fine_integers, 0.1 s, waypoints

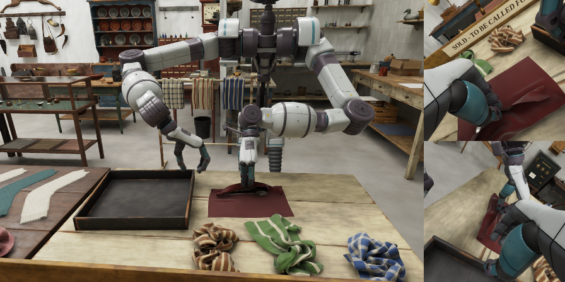R 624 -297 925, -1 0 -100, -9 100 0, 40, tips 21 28 153, 30 88 154, 6 89 154. L 613 -90 864, 1 0 -100, -100 -9 -1, 0, tips 21 -48 154, 30 -63 155, 6 -60 155. Base. Camera 1575 -107 1402, -93 -11 -36, -11 99 -2
62441,-29657,92509,1388,-31314,10,4016,2116,2769,15296,2974,8797,15416,553,8853,15419,61262,-9046,86403,-23151,21139,-15,0,2071,-4799,15396,3003,-6296,15504,608,-6047,15506,0,0,0

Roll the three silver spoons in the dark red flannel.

62465,-29639,92553,1367,-31309,106,4058,2111,2788,15295,2970,8772,15415,555,8859,15415,58926,-9276,88132,-23143,21145,1,0,2290,-6259,14935,2912,-5223,15143,647,-5599,15290,1,-52,-1
